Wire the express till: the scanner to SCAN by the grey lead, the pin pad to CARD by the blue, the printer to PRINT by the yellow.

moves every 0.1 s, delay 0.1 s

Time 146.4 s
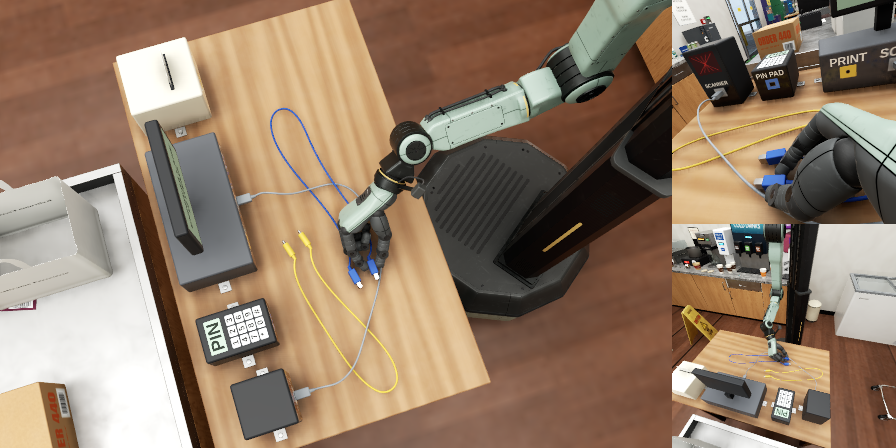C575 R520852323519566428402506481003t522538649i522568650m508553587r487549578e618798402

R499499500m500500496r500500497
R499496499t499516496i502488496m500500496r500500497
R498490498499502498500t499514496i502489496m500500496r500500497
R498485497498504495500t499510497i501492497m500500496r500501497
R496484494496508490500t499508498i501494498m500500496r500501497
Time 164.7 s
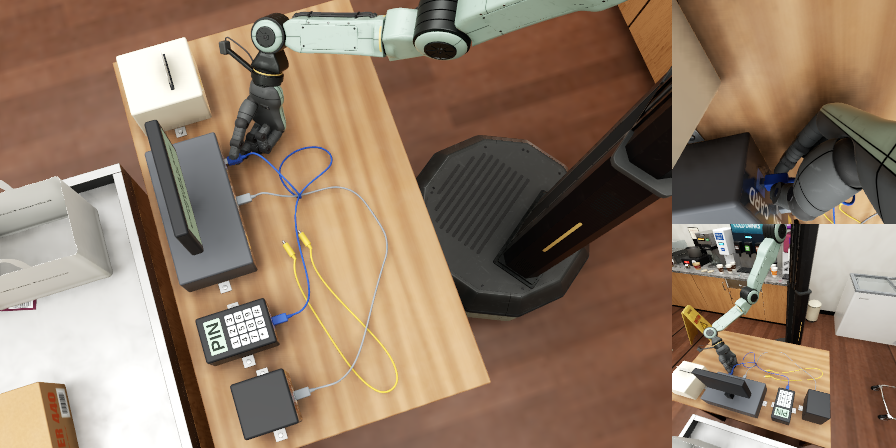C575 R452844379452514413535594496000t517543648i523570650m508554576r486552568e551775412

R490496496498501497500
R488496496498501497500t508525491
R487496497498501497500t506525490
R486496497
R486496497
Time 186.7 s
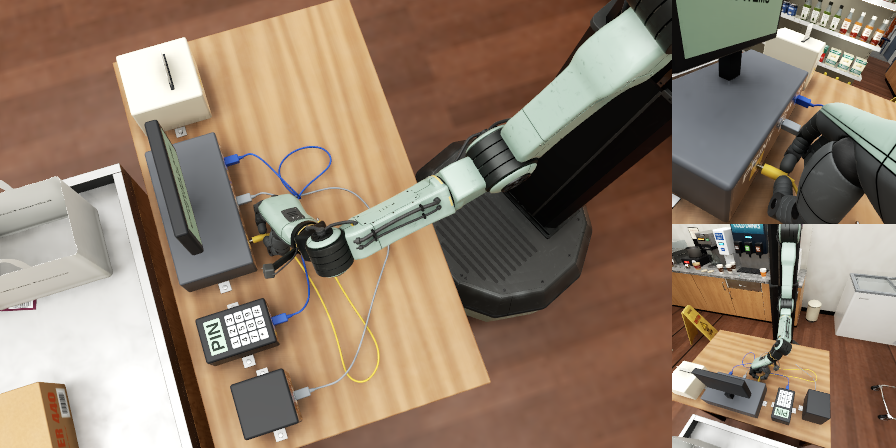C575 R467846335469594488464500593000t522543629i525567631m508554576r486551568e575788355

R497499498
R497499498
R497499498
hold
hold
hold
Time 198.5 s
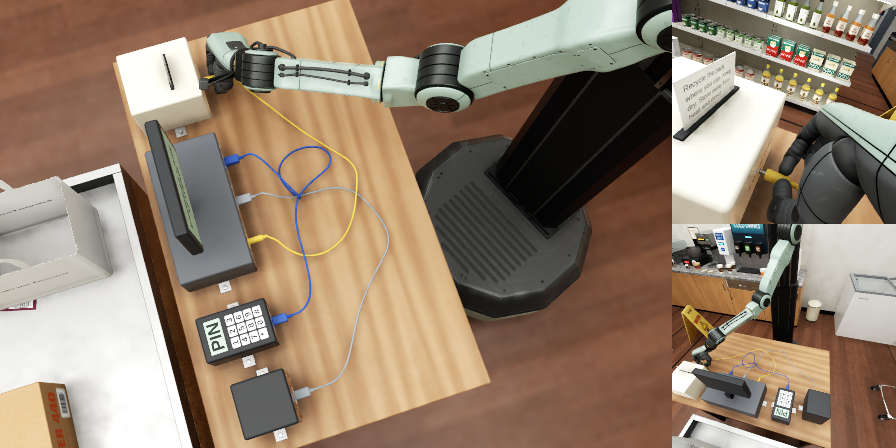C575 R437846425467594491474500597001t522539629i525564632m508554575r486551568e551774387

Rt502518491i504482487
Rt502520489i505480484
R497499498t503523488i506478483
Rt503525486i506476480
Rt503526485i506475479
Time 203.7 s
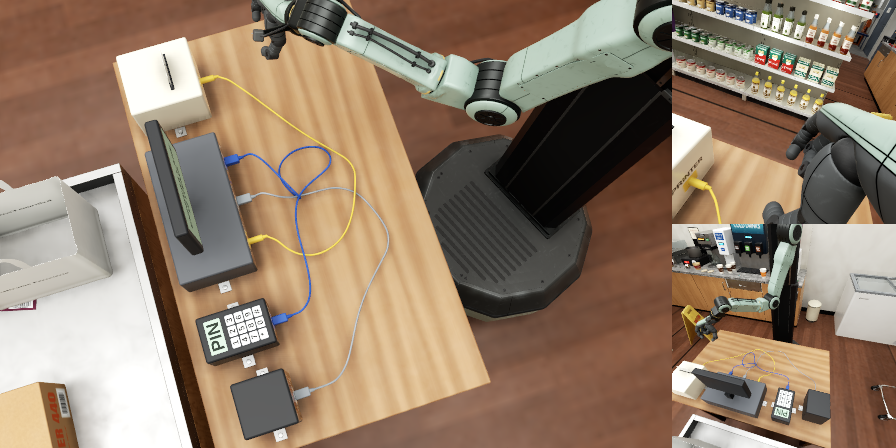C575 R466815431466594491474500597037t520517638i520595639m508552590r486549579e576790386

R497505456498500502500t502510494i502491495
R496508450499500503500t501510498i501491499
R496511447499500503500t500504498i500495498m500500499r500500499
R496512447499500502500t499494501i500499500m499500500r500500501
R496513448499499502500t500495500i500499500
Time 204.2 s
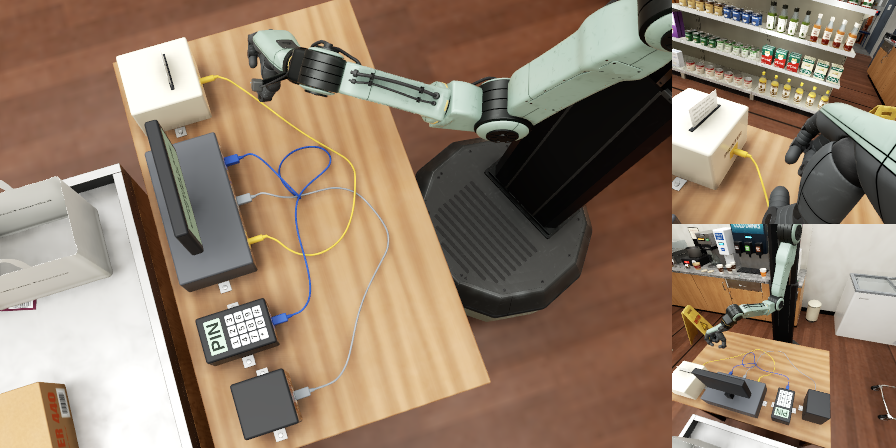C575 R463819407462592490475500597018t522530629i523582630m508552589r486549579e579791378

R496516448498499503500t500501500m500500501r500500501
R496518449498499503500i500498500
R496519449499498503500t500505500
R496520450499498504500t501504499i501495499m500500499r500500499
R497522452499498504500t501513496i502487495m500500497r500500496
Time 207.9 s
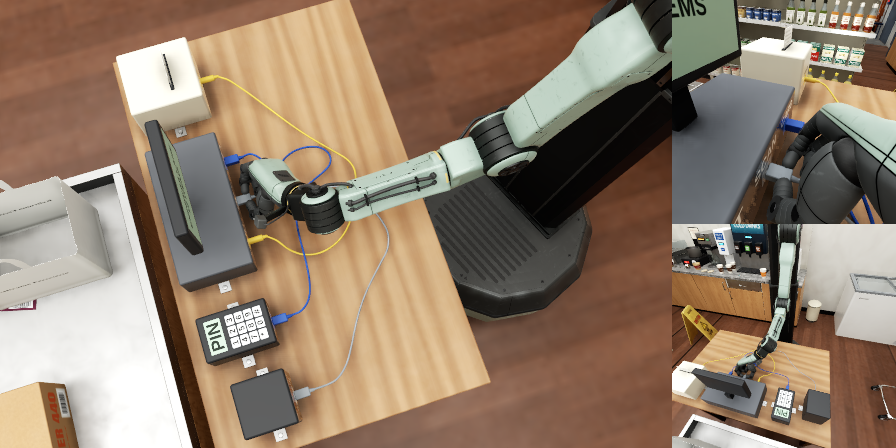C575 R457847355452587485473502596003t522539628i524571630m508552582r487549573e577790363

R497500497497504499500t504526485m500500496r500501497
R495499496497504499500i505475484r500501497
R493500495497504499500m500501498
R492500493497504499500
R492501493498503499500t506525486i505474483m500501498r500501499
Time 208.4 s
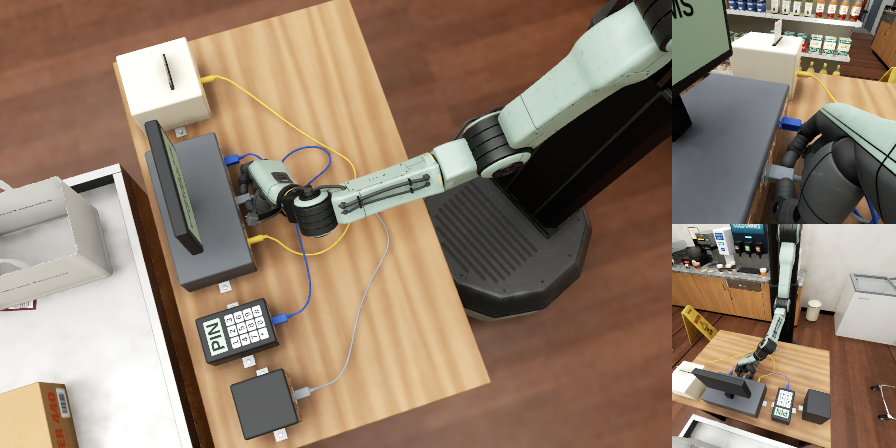C575 R456847355452587486481506598003t519541627i525572631m508553577r486551569e574788361

R491500492
R489500492499500500500
R488501492
R488501492
R488501491
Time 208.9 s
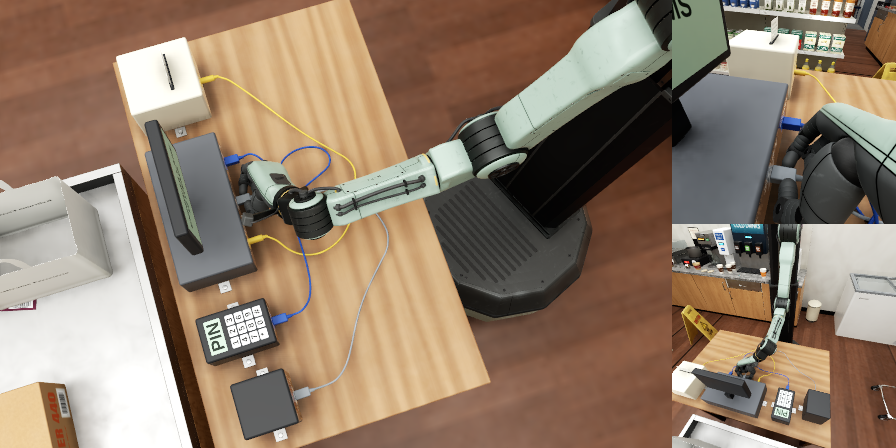C575 R455847354452587486484507599003t517541627i524573632m508554575r486551568e571787360

hold
R488501492
hold
hold
R492501495503491502500t509522489i506475484m500500501
R496501497507485503500t508511496i503486491m500499506r500498504
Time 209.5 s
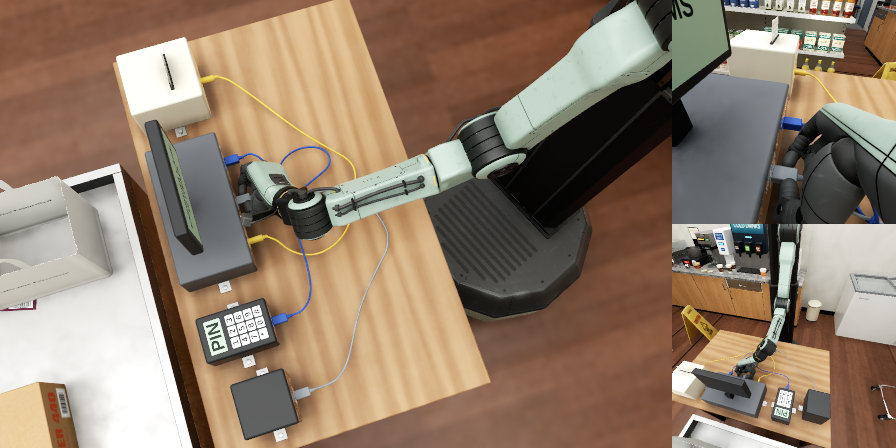C575 R455847354452587486483507598003t516542626i524573632m508554575r486551568e570786360

R498501500505489502500t506497502i500501497m500501509r500497509
R499501501t504491502i499507498m500499511r500500509
Rt503490502i499509499m500499509r500499508
R500500500t501492501r500499507
Rt500498501i499502501m500500504r500499506
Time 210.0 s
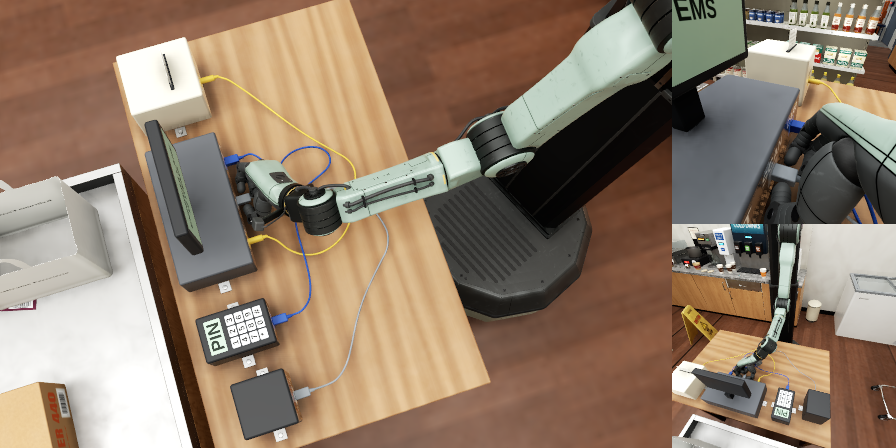C575 R455847354452587485471500596015t522533629i523580630m508552588r487549578e576789362

Ri500499501
Rt500501500
R500499501
R502496501m499501501r500500499
R506491503
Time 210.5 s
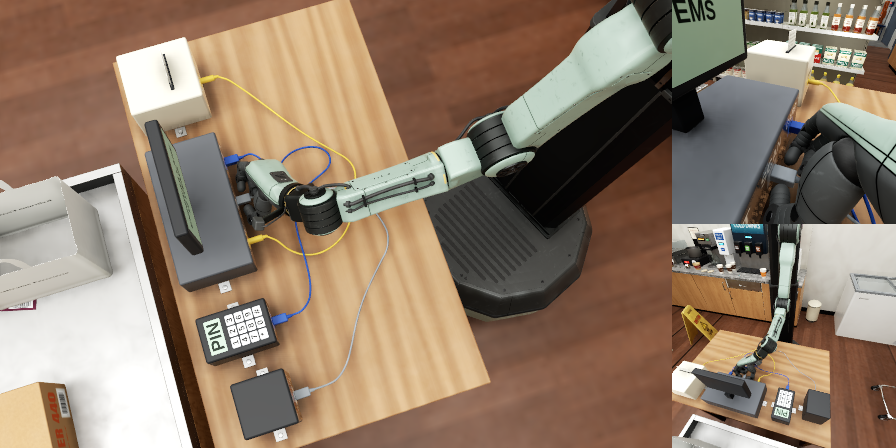C575 R456846354452587485471500596015t522532629i523580631m508552591r486549583e576789363

R510486504t500499500i500501500m500501500r500500498
R517481506t500495500i500505500m500500499r500500498
R523476507t500492500i499508500r500500498
R528473509t499490503i498510503
R531471510t497489509i497509508
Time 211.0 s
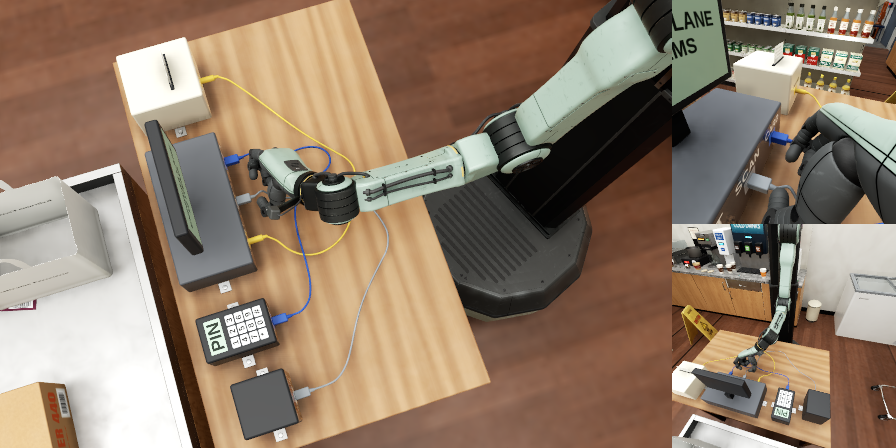C575 R464836357452587485471500596025t522526629i522587631m507553590r487549580e584793365

R533469511t496493508i498507508
R533469511
R530472510t499499502
R525476509
R518483506t501499501
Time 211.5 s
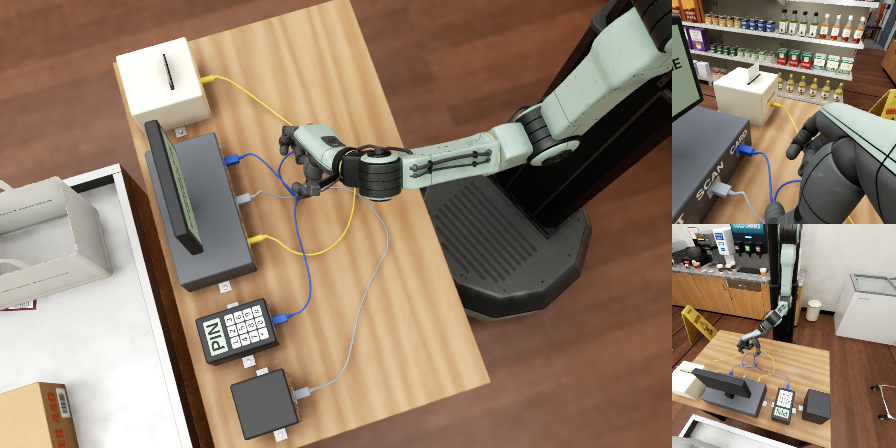C575 R482820363452586485471500596038t519517638i520596640m507552590r487549580e599797370

R512489504
R506494501
hold
hold
hold
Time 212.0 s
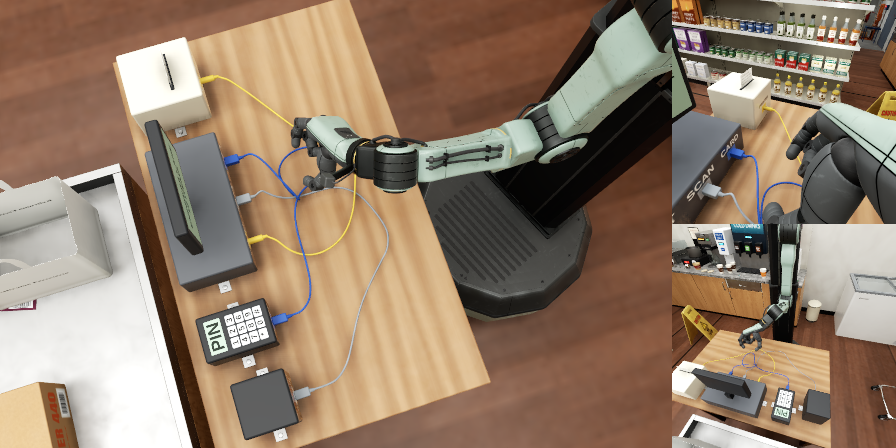C575 R487816364452587485471500596039t519516639i520596640m507552590r487549580e603797372

hold
hold
hold
hold
hold
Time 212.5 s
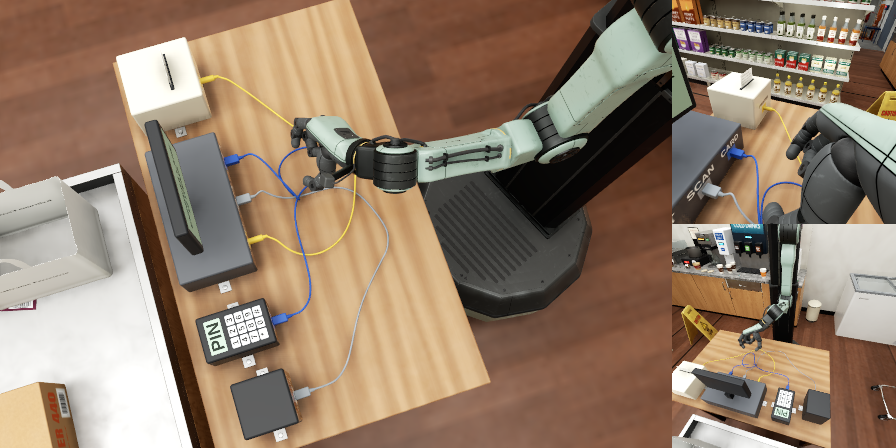C575 R486816364452587485471500596039t519516639i520596640m507552590r487549580e603797372

hold
hold
hold
hold
hold
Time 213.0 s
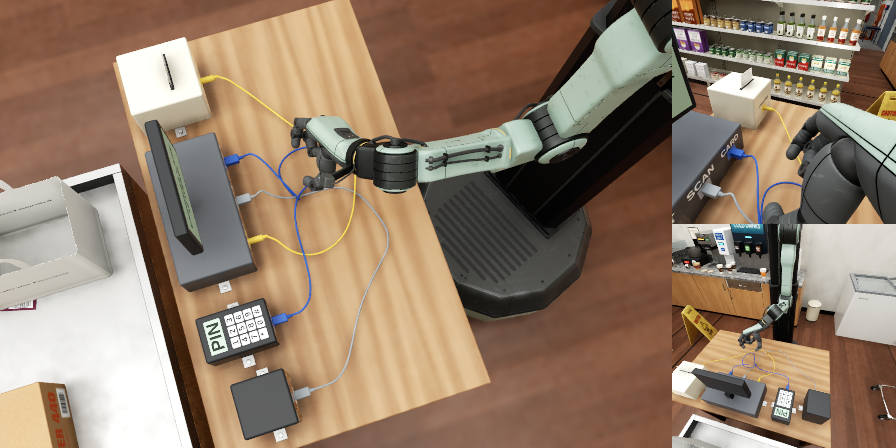C575 R486816364452587485471500596039t519516639i520596640m507552590r487549580e603797372

done
